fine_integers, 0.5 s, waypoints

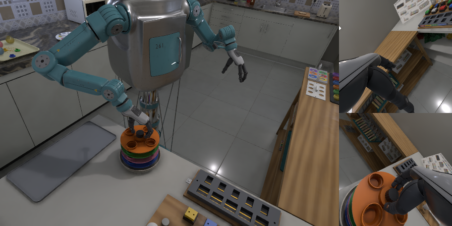R 310 -308 1001, -1 -1 -100, 87 50 -1, 45, tips 15 16 124, 24 76 125, 6 77 125. L 360 282 1113, 0 0 -100, -100 0 0, 96, tips 15 12 123, 21 -106 124, 4 -106 125. Base. Camera 842 -706 1632, -54 58 -61, 69 72 8
30989,-30757,100109,-15697,-27201,231,4529,1475,1607,12426,2379,7621,12512,649,7651,12469,35953,28217,111325,-22212,22211,-6,9600,1513,1198,12310,2122,-10566,12424,408,-10620,12530,0,0,0

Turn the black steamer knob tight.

31120,-30913,100188,-993,-31353,11,4507,1474,1711,12422,2380,7664,12511,650,7659,12465,35991,28253,111299,-22222,22207,-2,9600,1512,1197,12310,2122,-10566,12424,408,-10620,12530,9,7,-3
